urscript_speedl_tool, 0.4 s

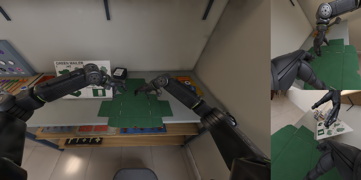R 48 479 410, -7 100 2, -95 -7 29, 81, tips 13 -10 103, 18 89 104, 3 90 105, -11 90 102, -24 88 86. L -88 397 360, 12 98 -14, -66 -3 -75, 81, tips 13 10 103, 18 -89 104, 3 -90 105, -11 -90 102, -24 -88 86. Base. Head 0 45. Camera 594, 0 71 71, 100 0 0

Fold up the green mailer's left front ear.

speedl(in_tool([0.000, 0.000, 0.000, 0.00, 0.00, 0.00]), a=5) # right
rq_move(0) # right
set_thumb([0.000, 0.000, 0.000]) # right
set_index([0.000, 0.000, 0.000]) # right
set_middle([0.000, 0.000, 0.000]) # right
set_ring([0.000, 0.000, 0.000]) # right
set_little([0.000, 0.000, 0.000]) # right
speedl(in_tool([-0.032, 0.084, 0.115, 0.23, -0.06, 0.48]), a=5) # left
rq_move(0) # left
set_thumb([0.000, 0.000, 0.000]) # left
set_index([0.000, 0.000, 0.000]) # left
set_middle([0.000, 0.000, 0.000]) # left
set_ring([0.000, 0.000, 0.000]) # left
set_little([0.000, 0.000, 0.000]) # left
set_base([0.000, 0.000, 0.000])
set_head([0.00, 0.00])
